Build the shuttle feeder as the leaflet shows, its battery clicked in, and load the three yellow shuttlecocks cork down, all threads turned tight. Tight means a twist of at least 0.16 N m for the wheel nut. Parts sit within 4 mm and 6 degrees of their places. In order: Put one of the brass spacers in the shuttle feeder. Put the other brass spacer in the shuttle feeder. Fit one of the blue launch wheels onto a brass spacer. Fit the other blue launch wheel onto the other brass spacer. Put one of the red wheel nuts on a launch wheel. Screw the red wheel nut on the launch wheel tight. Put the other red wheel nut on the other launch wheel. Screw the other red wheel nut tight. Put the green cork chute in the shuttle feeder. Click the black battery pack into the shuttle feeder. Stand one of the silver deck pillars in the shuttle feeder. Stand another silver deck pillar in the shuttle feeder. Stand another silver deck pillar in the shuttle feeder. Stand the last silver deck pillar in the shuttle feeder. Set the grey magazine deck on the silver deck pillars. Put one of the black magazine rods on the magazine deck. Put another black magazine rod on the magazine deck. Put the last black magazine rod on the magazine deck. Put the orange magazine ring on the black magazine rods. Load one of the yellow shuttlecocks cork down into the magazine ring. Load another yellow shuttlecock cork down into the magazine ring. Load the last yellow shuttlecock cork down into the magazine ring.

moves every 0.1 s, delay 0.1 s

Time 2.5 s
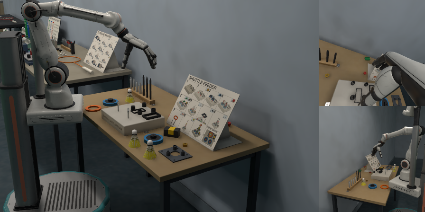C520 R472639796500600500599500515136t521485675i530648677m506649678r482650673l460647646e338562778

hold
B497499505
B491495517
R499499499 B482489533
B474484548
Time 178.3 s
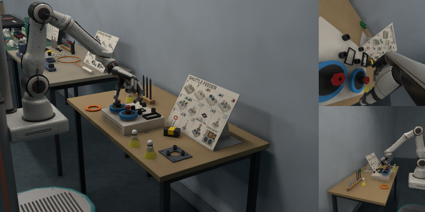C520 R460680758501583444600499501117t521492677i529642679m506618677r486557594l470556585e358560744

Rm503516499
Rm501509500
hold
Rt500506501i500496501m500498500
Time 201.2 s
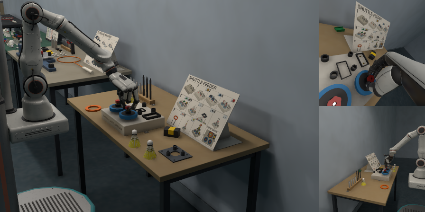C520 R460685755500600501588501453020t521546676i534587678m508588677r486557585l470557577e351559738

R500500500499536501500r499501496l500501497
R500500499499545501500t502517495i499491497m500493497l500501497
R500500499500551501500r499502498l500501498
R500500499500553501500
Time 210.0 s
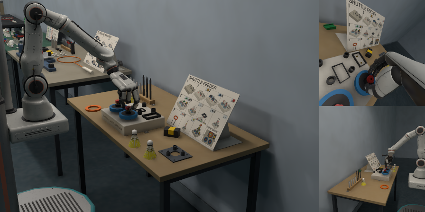C520 R460685755499600500588501453031t522541676i534594678m509593677r486557592l470556583e350559737

R499500500500494499500t499502501i500496501m500498501
R499501499t500504499i500498499m500499499r500500499l500500499
Rt501509497i499498498m500497497r500500496l500500496
Rt501512496i499496498m500494497l501500496
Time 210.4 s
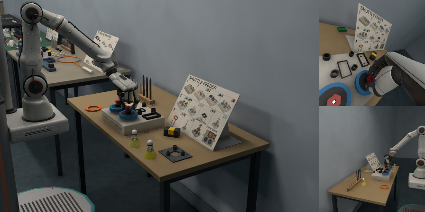C520 R460686755500600500592500461024t522544676i534589677m509590677r486557593l470556584e349559737

Rt500506499i499498500m500497499r500500496l501501496
Rt500507498i500497500m500495499r500500496l501501496
R500499500500503500500t500508498r500500496
R500500500500508500500t501510498i500496499m499494499r500501496l500501497
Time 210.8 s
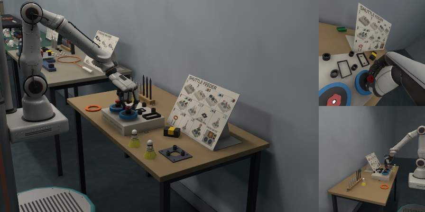C520 R459686755500600500592500460022t522545676i533588677m509589677r486557587l470557578e350559737

R500500500500516500500i499496499r499501496l500501497
R500500499500526501500t501512497i499495499m499493498r499501496l500501497
R500500499500536501500t501514496i499494498m500493497r499501496l500501497
R500500500500545501500t501516495i499493498m500493497
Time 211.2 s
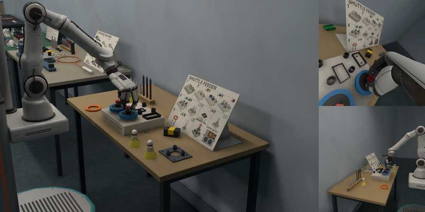C520 R460686755500600501576501435021t522546676i533588677m508588678r486558582l470558574e357560741

R500500500500551501500r500502498l500501498
R500500499500553501500t501517495i499493498m500492497
R499500499500553501500r500502499
R499500499500553502500
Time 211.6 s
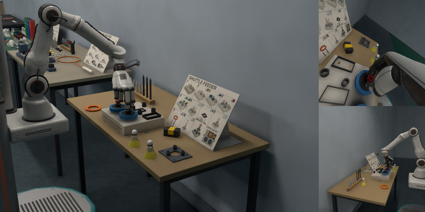C520 R460686755501600501509501400020t522546676i534587677m509588677r486559580l469559572e375566750

R499500499500553502500
R499500499501553502500
R498500499501554501500
R498500499501554501500
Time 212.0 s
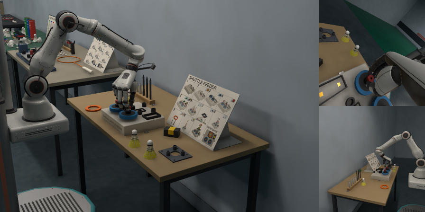C520 R460686755501600500435501424020t522546676i534587677m509588677r486560580l469559572e392575752

R498500499502553501500
R498500500502553501500
R498500500502550501500
R498500500502542500500
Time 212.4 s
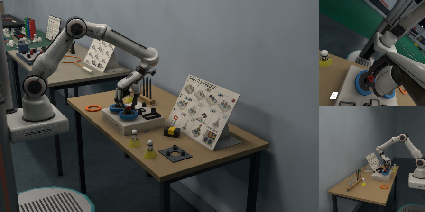C520 R460686755500600499400500494020t522546676i534587677m509587677r486560580l469559572e400579744

R498500500502532500500
R497499501502523500500
R498499501501514499500t500509498i499496499m500496499
R498499501501506499500t500501500i500499500m500499500
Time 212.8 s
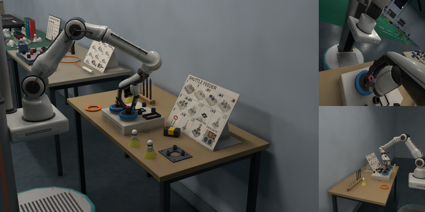C520 R460686755500600499407500537020t522545676i534587677m509587677r486560580l469559572e399578739

R498499501501498499500t500499500i500501500m500501500
R498499501501491500500t500499500i500502500m500502500
R499499501501483500500t500499500i500503500m500503500
R499500500501474500500t499499499i500503500m500503500
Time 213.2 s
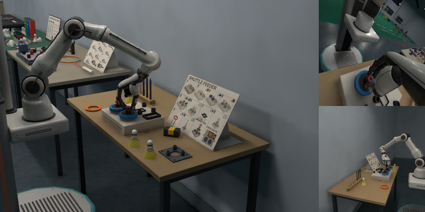C520 R460685755500600500405500531025t523542677i534588677m509589678r486560580l469559572e400578741

R499500500500464500500t499494499i500507500m500507500r500498503l500499502
R499499500499455499500t499493499r500498509l501497508
R499499501499448499500t499495500i500505500m500505500r500498508l500498505
R499499500499446500500i500502501l501497505
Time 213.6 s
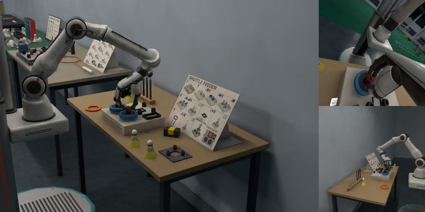C520 R460686755501600501403501474038t522536676i534595677m509596678r486558586l469557577e397577748

R500499500499446500500t500500501r500500503l501498504
R500499500499446500500r500500503
R499499500499447500500r500500503
R499499500499447499500r500500503l500500502
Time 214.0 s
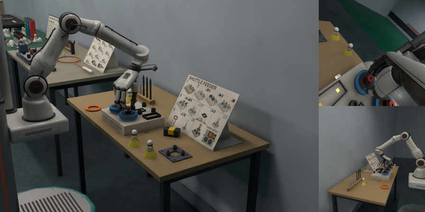C520 R460686755500600502451501413040t521535677i534597678m509597678r486558591l470555582e385570752

R499498500499446499500r500500503l500500502
R499498500499446499500l500501502
R499498500499446499500t500502500i500499500
R499499500500446499500t500508498i499496499m500497499r500500499l501501499
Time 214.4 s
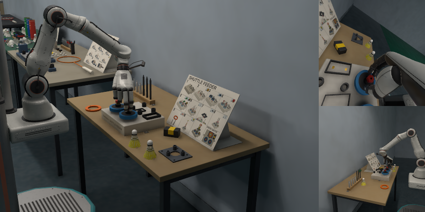C520 R460686755499600501530501404040t521535677i534597678m509597678r486558594l469555584e367562746

R499499499500450499500t500502500i500498500m500499500r500499500l501500500
R498499500501457498500t500507498i500496499m500497499r500500498l500500499
R498498500501467498500t500498501i500499500m500500501r500500501l500500501
R499498500500478499500t500502500i500496500m500496500
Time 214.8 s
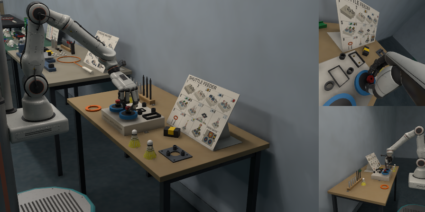C520 R460686755499600501584501445031t521542676i534593678m509595677r486557593l470555583e352559738

R499499499500487499500t500506501i500492501m500492501
R500500499501494499500t500500501i500501500m499500500
R499501499t500506499i500498499m500498499r500500498l500500499
Rt501512497i499495498m500495498r500500496l501500496
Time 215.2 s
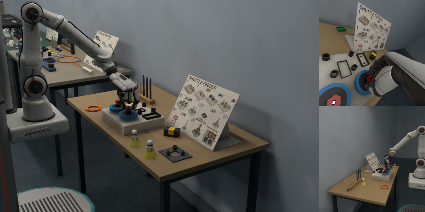C520 R460686755499600501592501461026t521543677i534589678m509591678r486557594l470556584e349559737

R500500500t502519494i499490497m500490497r500500496
Ri499491498r500500496l501501496
Rr500500496l501501496
R500499500500502500500t502524492i498489497m499490496r500500496
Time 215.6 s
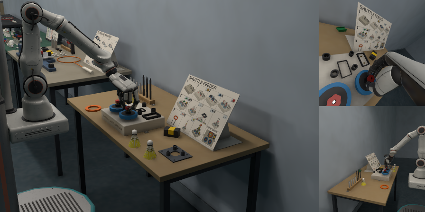C520 R459686755499600501592501460020t522546676i534587677m509588677r486557590l470556580e350559737

R500499500500508500500t503527491i498488496m499488496r499501496l500501497
R500499500500516500500t503527491i498487496r499501496l500501497
R500499499500526500500t503527491m500488495r499501496l500501497
R501499499500536501500r500501496l500501497
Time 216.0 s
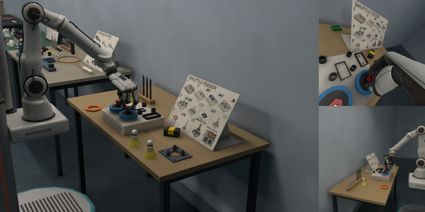C520 R459686755500600501586501450019t521547676i534587677m508588677r486558584l470558576e351559738

R501499499499545501500
R500499499499551501500t503528490r500502498l500501498
R500500499500554501500
R500500499500553501500
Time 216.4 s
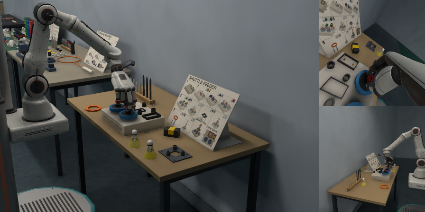C520 R460686755501600501529501404019t521546676i534586678m509587677r486559580l469559573e371564748

R499499499500553502500r499502499
R499499499501553502500
R499500499501553502500
R498500499501553501500
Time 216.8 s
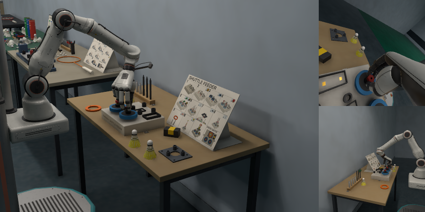C520 R460686755501600500460501408019t521546676i534586678m509587677r485561580l469559572e385570752

R498499499501554501500
R498499499501554501500
R498500499502553501500
R498499500502550500500
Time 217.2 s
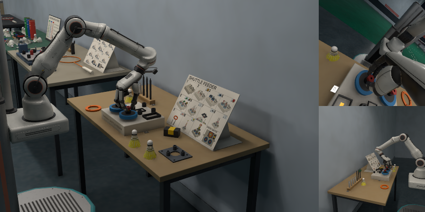C520 R460686755501600499403500475019t521546676i534586678m509587677r485561580l469559572e400579746

R498499500502542500500
R497499500502533500500
R497499501502523500500
R498499501502514500500t502516496i498493498m500494498
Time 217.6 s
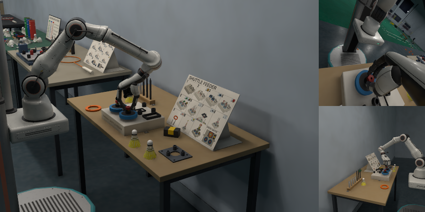C520 R460686755500600499405500532019t521546676i534586678m509587677r485561580l469559572e400578740

R498498501t500502500i500499500m500499500
R498498501501498499500t500499500i500501500m500501500
R498498501501492499500t500499500i500502500m500502500
R498499501501484499500t500499499i500502499m500502499
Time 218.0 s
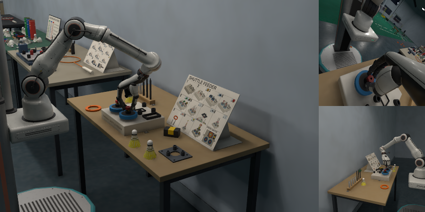C520 R460686755500600500407500537023t522543677i534587678m509588677r485561580l469559572e399578740

R499499500500473500500t499499499i500503500m500503500
R499499500500463500500t499493499i500508500m500508500r500499502l500499502
R499500501500455500500t499493500m500507501r500500505l501497508
R499500500499449500500r501498506l500499506
